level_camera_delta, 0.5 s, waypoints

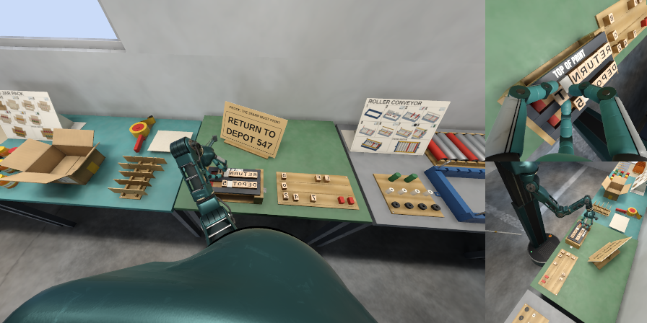R -95 615 403, 54 84 -3, 36 -26 -90, 25, tips 0 -24 152, 12 7 148, -21 12 152. Base. Camera 1554, 0 81 59, 100 0 0

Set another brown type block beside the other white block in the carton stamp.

R503511500500500500485t500509497i500500500m511494496 B500500500
